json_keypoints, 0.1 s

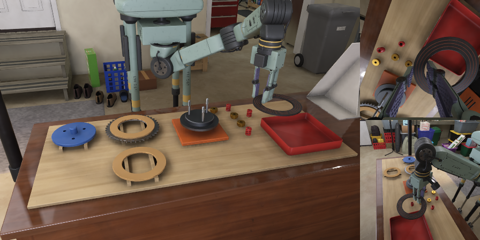R 772 196 135, 0 -1 -100, 87 50 -1, 30. Base. Camera 1520 -257 520, -84 21 -50, 24 97 1
{"arm": {"points": [772.3, 196.6, 255.1, 750.4, 183.2, 135.3, 793.4, 207.9, 135.0]}, "base": [0.0, 0.0, 0.000]}

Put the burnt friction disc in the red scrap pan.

{"arm": {"points": [792.4, 240.0, 232.2, 777.1, 228.0, 112.1, 809.1, 252.3, 112.3]}, "base": [-0.1, -0.2, 0.000]}
